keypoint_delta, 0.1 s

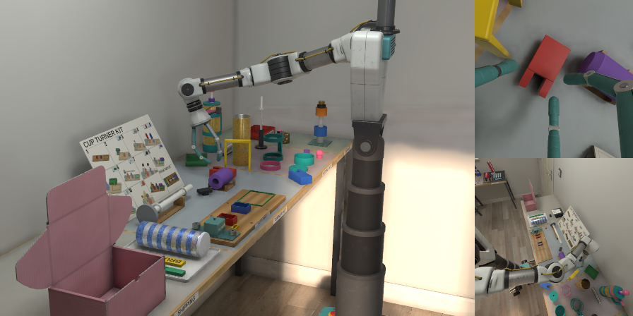R -84 794 2556, 35 93 -13, -34 0 -94, 56, tips 0 -60 199, 19 11 200, -19 11 200. Base. Camera 869, 0 30 96, 100 0 0

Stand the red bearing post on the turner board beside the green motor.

R500500500498500496501500504t500500500i497498500m503498500
